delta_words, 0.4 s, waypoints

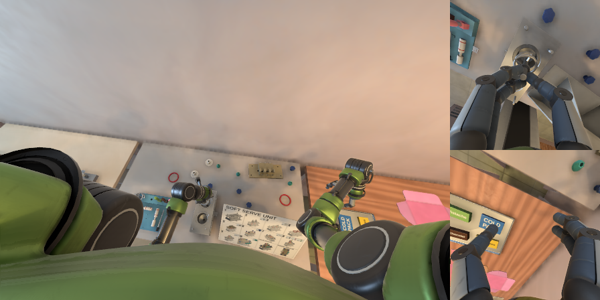R 603 825 200, 0 100 0, -35 0 94, 90, tips 0 -55 146, 12 53 147, -12 53 147. L -114 834 185, -6 100 0, 96 6 27, 0, tips 0 9 145, 12 -11 147, -12 -4 145. Base. Camera 1022, 0 86 51, 100 0 0

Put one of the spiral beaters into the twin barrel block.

R right 0 tipaway 0t500500500i500500501m500500501 L right 1 down 37 away 1 ccw 2t500495498i500509496m500500500 B500500500
